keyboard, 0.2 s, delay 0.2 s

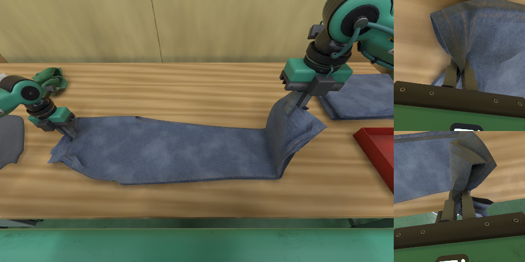R 238 305 308, -1 100 0, 100 1 -1, 9. L -466 517 383, 9 100 -1, 100 -9 0, 9. Base. Head 0 52. Camera 1335, 0 79 61, 100 0 0

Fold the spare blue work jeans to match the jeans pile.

R> a37 f3 w1 l3 x4 L> x4
